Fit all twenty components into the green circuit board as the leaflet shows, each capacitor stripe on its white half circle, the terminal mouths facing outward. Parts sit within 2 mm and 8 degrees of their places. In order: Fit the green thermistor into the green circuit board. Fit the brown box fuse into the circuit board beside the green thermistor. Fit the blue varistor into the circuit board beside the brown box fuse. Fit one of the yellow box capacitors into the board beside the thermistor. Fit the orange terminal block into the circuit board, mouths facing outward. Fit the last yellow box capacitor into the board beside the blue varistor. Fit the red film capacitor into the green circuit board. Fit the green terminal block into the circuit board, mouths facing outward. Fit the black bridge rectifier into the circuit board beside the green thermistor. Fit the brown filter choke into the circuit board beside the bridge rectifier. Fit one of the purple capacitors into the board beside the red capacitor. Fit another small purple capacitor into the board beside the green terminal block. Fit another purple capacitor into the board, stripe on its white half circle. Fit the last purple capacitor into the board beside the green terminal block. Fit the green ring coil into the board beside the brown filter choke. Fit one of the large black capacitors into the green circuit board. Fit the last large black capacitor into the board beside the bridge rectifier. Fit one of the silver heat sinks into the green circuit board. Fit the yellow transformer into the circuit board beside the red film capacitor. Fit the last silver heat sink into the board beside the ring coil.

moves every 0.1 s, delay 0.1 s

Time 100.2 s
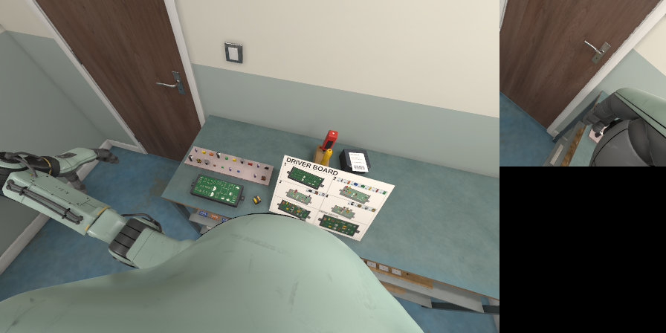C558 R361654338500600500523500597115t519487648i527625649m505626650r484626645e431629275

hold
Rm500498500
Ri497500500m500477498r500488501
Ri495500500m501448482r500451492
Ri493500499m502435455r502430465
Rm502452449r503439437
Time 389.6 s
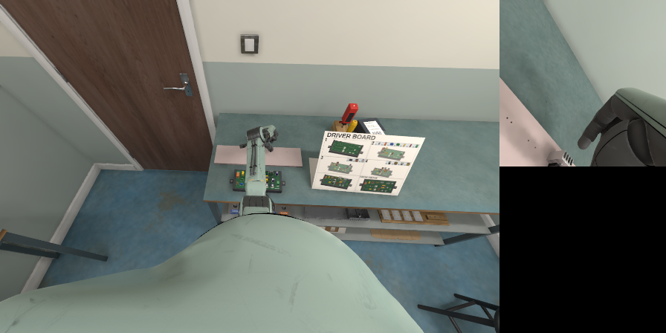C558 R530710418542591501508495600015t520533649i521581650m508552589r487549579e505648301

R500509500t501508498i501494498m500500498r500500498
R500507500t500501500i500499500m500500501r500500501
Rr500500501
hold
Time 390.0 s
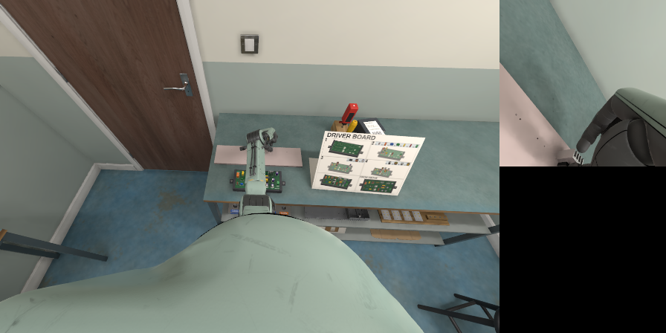C558 R530714418542591501508495600005t520539648i521575649m508552588r487549579e505648302

hold
Rt500499500
Rt500502500i500499500
Rt500506500i501496500
hold
Rt499505500i500495500
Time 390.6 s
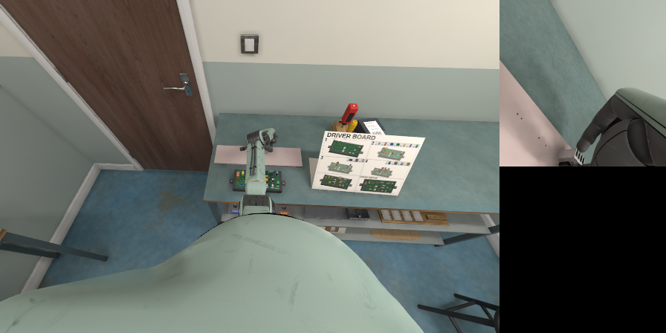C558 R530714418542591501508495600007t520538649i521576650m508552590r487549580e505648302

Rt500505500i500496500
Rt500505500i500495500
Rt500503499i500498499m500500499r500500499
Rt501506497i501494497m500500497r500500497
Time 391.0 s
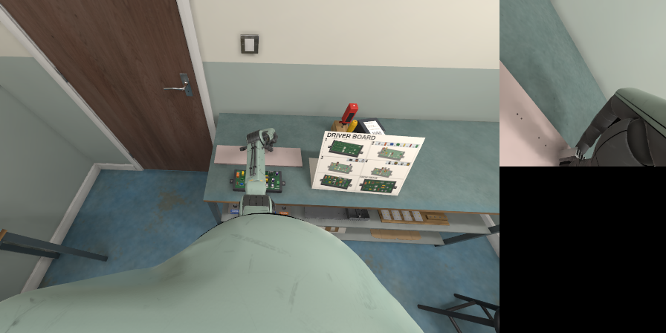C558 R530714418542591501508495600000t519543650i521572651m508552590r487549580e505648302

Rt501510496i502490496m500499496r500500496
Rm500500496
Ri501492498m500500496r500500497
Rm500500496r500500497
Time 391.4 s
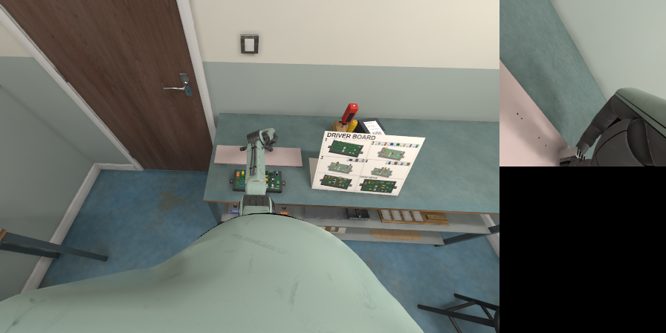C558 R530714418542591501508495600000t519544648i522571649m508552586r487549576e505648302

Rm500500496r500500497
Rm500500496r500500497
Rm500500496r500501497
R500499500
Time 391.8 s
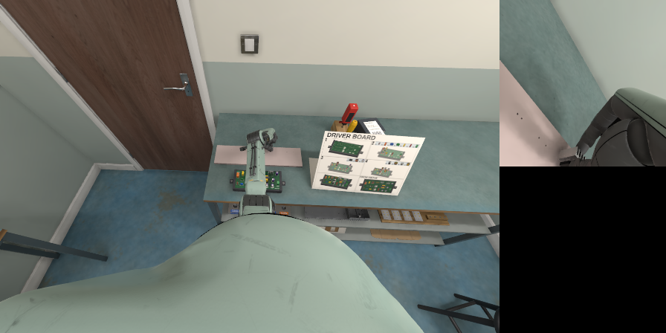C558 R530714418542591501508495600000t519544648i521571650m508552581r487549573e505648302

R500494500m500500497r500501497
R499487497
R495483486501501500500m500501498r500501497
R491482473
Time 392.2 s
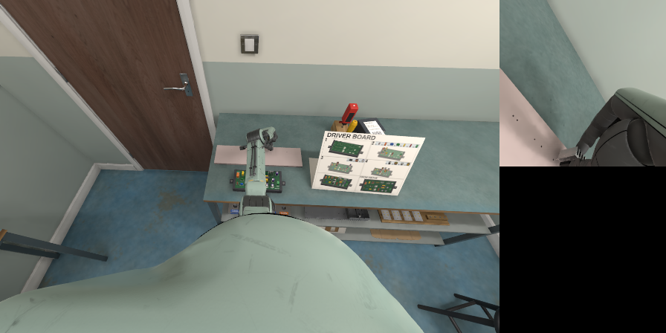C558 R530711417542591501508495600000t519544648i521571650m509552577r487550569e505648301

R487486462502501500500
R484492454
R482498449501501499500
R481500448502501499500
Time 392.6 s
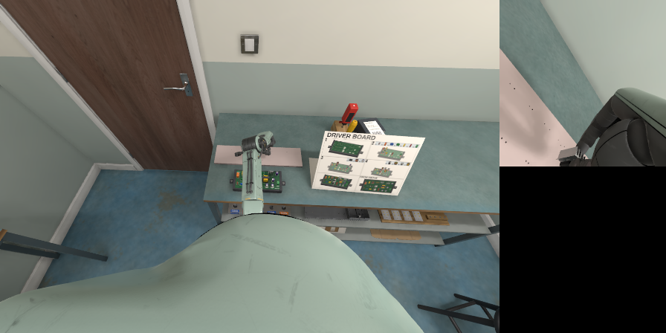C558 R525705405542591504509492599000t519544648i521571650m509553576r487551568e503658283

R483502451501502499500
R486503459501502500500
R490506472
R495508486
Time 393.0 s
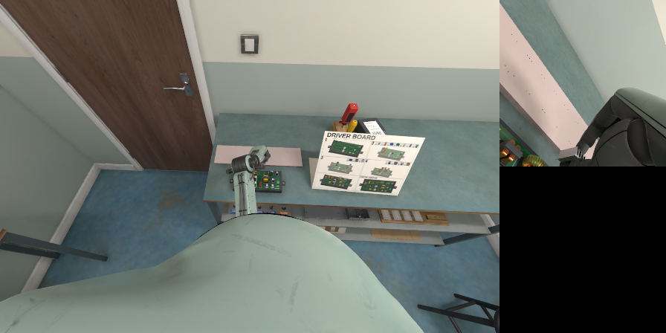C558 R517705382543590506511488599000t519544648i521571650m509553576r487551568e502664262

R498507495
R499504499
hold
hold
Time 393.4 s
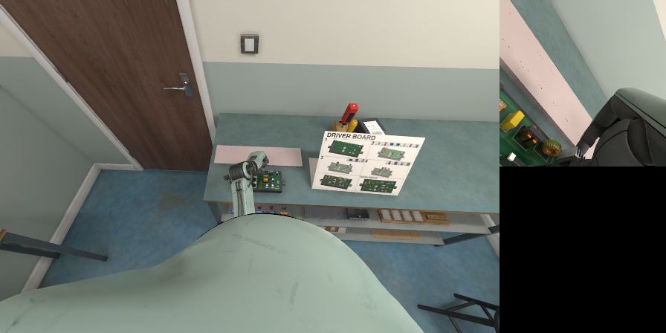C558 R515708377543590506511488599000t519544648i521571650m509553576r487551568e502665258

R500501499500499500500
hold
R500501500500499500500
R500501500
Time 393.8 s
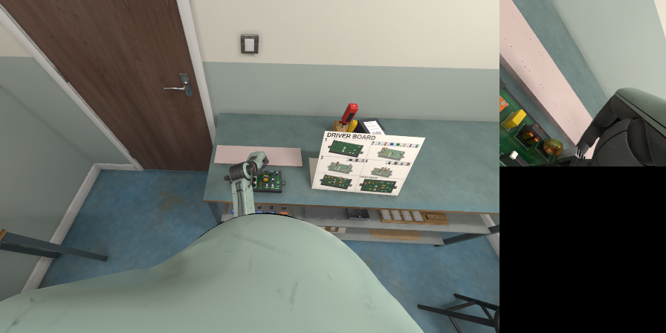C558 R515708377543590506510488599000t519544648i521571650m509553576r487551568e502665258

hold
R500502500
R500503500
R500503500
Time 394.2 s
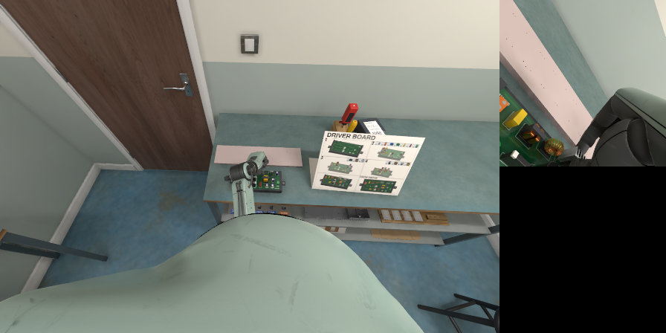C558 R515709377543590506510488599000t519544648i521571650m509553576r487551568e502665258

hold
hold
hold
R500501500
R500502500
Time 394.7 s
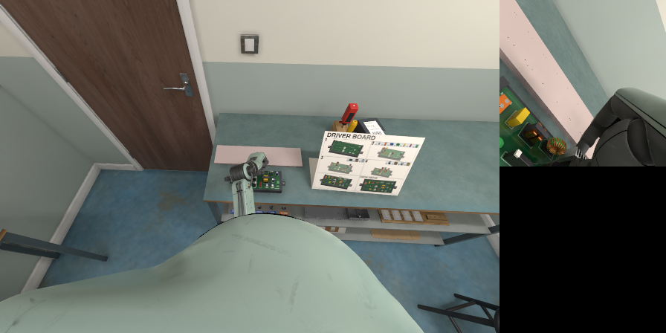C558 R515710377543590506510488599000t519544648i521571650m509553576r487551568e502665258

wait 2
Rt501507498i501493498m500501499r500501500
Rt500502499i500498499m500501500
Rt500499500i500501500m500499500r500499500
Rm500499501r500499500
Rt500499500i500501500
Rt500499500i500501500
Rt500498500i499502500
hold
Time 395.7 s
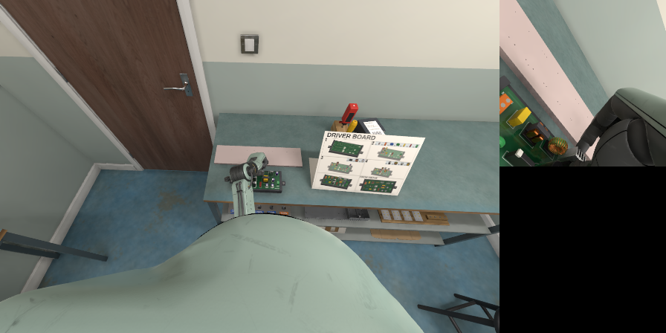C558 R515710377543590506510488599002t519542648i521573650m509553577r487550568e502665258

Ri500501500m500500501r500500501
Rt500499500i500499500
R500498501
R500491501
R500481499t500499500m500500502r500499503
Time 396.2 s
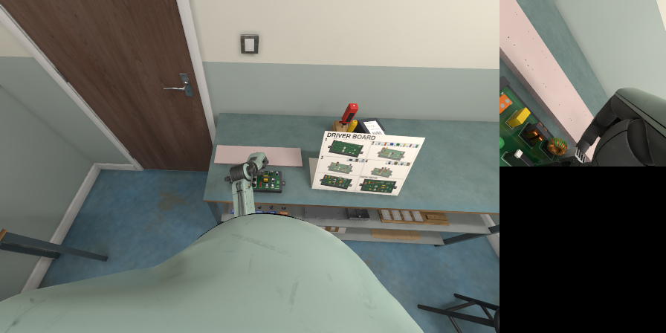C558 R515709377543590506510488599004t519540648i521574650m509553578r487551568e502665258

R499468496t501498500m500498505r500499506
R498458490498498499500i500501500m499499508r500498507
R494456477496496497500r500499507
R490461464494494496500m499501505r500499505
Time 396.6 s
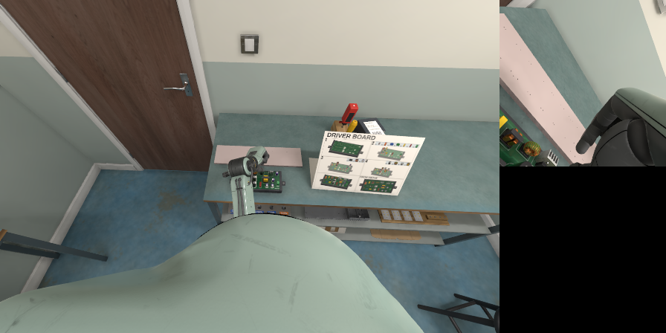C558 R515694374543590506507489599005t520538648i521574650m508551584r487549575e502665257

R489475459493494495500m500500503
R489489462493494495500m500500503r500500502
R493501472495495497500m500501503
R496507484497498498500m500501502
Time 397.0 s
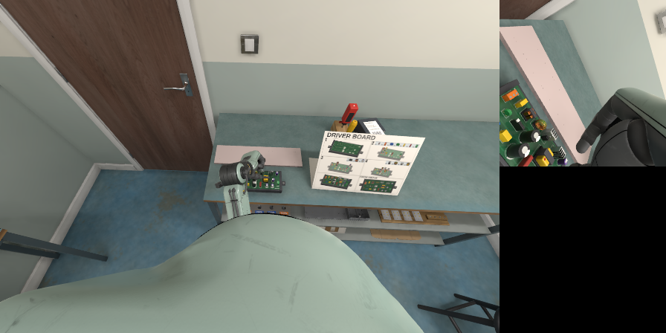C558 R510685358549587504497497600006t520538648i521575650m508552588r487548579e503666249

R498506493
hold
R500501500499500500500
hold
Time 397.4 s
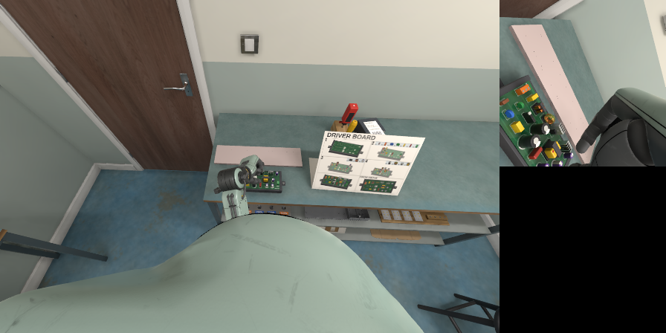C558 R509686355550587503496499600006t520538648i521575650m508553590r487548580e503666245

hold
hold
hold
hold
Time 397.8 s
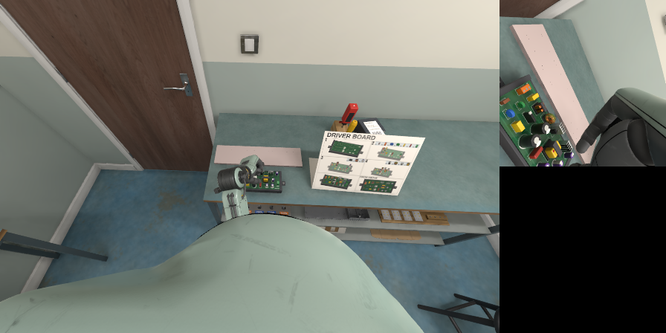C558 R509687355550587502496500600006t520538648i521575650m508553590r487548580e503666245

hold
hold
hold
hold
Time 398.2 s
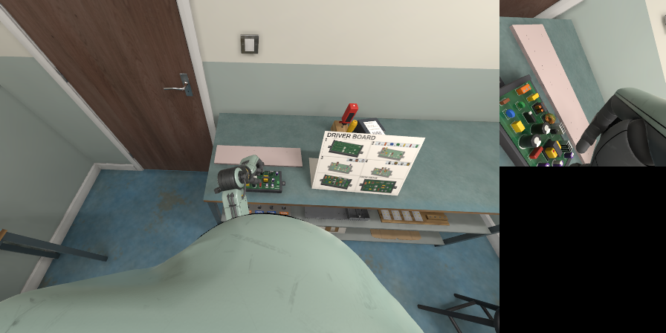C558 R509687355550587502496500600006t520538648i521575650m508553590r487548580e503666245

done
